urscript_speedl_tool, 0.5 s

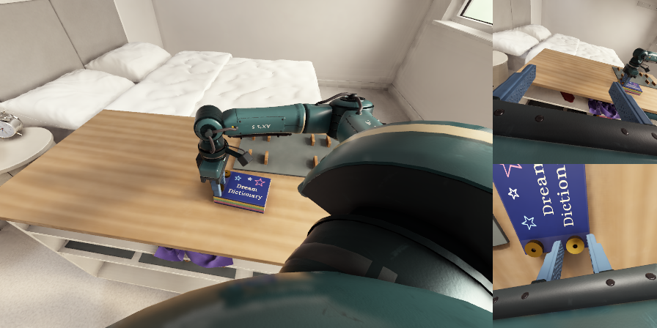R -77 448 374, 1 100 -1, -16 -1 -99, 35. L -517 191 -90, 8 7 99, 100 1 -8, 110. Base. Head -45 44. Camera 502, 0 69 72, 100 0 0

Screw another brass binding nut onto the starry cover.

speedl(in_tool([0.002, 0.001, 0.000, 0.00, 0.00, 0.00]), a=5) # right
rq_move(255) # right
speedl(in_tool([0.000, 0.000, 0.000, 0.00, 0.00, 0.00]), a=5) # left
rq_move(0) # left
set_base([0.000, 0.000, 0.000])
set_head([0.00, 0.00])
